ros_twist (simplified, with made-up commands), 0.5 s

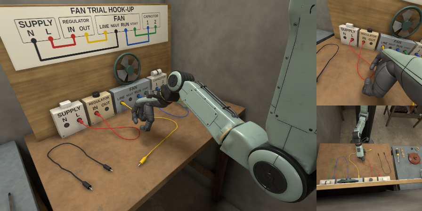R 509 91 58, 0 40 -92, 100 2 0, 17, tips 22 31 129, 23 82 131, 8 53 89, -13 48 80. Base. Camera -18 317 465, 75 -46 -48, -54 -84 -4

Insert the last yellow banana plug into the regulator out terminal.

twist: {linear: {x: -0.098, y: 0.016, z: -0.011}, angular: {x: 0.02, y: 0.00, z: 0.69}}
gripper: {position: 0.017}
thumb: {thumb_x: 0.000, thumb_y: 0.000, thumb_z: 0.000}
index: {index_x: 0.000, index_y: 0.000, index_z: 0.000}
middle: {middle_x: 0.000, middle_y: 0.000, middle_z: 0.000}
ring: {ring_x: 0.000, ring_y: 0.000, ring_z: 0.000}
cmd_vel: {linear: {x: 0.000, y: 0.000}, angular: {z: 0.000}}
